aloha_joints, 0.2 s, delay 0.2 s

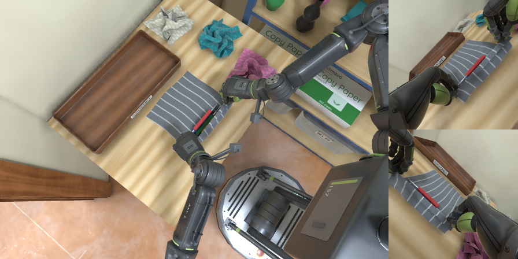R joints 101 52 -119 124 -140 54 -97, 472 -167 60, 8 5 -100, 98 17 8, 0, tips 15 43 125, 23 48 125, 4 50 126, -12 47 122, -27 49 110. L joints 56 31 -65 115 34 -80 53, 478 39 58, 6 -5 -100, -94 34 -7, 0, tips 15 -44 122, 21 -57 125, 4 -53 124, -13 -51 122, -28 -52 110. Torso joints 381. Base. Camera 375 176 933, 14 -21 -97, -81 -59 1
[0.982, 0.543, -1.137, 2.015, 0.590, -1.400, 0.925, 0.00, 0.015, -0.044, 0.122, 0.021, -0.057, 0.125, 0.004, -0.053, 0.124, -0.013, -0.051, 0.122, -0.028, -0.052, 0.110, 1.760, 0.916, -2.070, 2.160, -2.451, 0.946, -1.685, 0.00, 0.015, 0.043, 0.125, 0.023, 0.048, 0.125, 0.004, 0.050, 0.126, -0.012, 0.047, 0.122, -0.027, 0.049, 0.110, 0.381, 0.000, 0.000, 0.000]

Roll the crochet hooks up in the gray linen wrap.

[1.008, 0.516, -1.129, 1.940, 0.637, -1.395, 0.882, 0.01, 0.016, -0.052, 0.119, 0.020, -0.048, 0.122, 0.004, -0.052, 0.123, -0.013, -0.051, 0.122, -0.028, -0.052, 0.110, 1.776, 0.888, -2.069, 2.089, -2.362, 0.911, -1.748, 0.00, 0.016, 0.059, 0.119, 0.021, 0.040, 0.121, 0.005, 0.043, 0.123, -0.012, 0.046, 0.122, -0.027, 0.049, 0.110, 0.381, 0.000, 0.000, 0.000]
